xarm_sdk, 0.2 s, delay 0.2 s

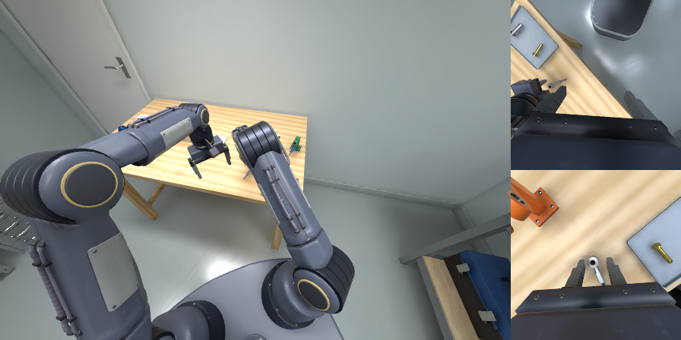R 614 -220 44, 8 -23 -97, -93 -36 0, 40. L 504 -28 209, -3 -8 -100, -18 98 -7, 110. Camera 47 -26 697, 61 -23 -76, -34 -94 0
right.set_servo_cartesian([614.2, -220.4, 44.1, 179.7, -14.0, -69.0])
right.set_gripper_position(311)
left.set_servo_cartesian([504.4, -28.2, 208.8, -175.7, -2.6, -169.8])
left.set_gripper_position(850)

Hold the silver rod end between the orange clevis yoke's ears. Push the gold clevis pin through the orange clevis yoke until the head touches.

right.set_servo_cartesian([546.9, -271.4, 75.8, 178.4, -2.1, -39.6])
right.set_gripper_position(241)
left.set_servo_cartesian([522.5, -71.3, 167.7, -165.4, -15.2, -137.1])
left.set_gripper_position(343)
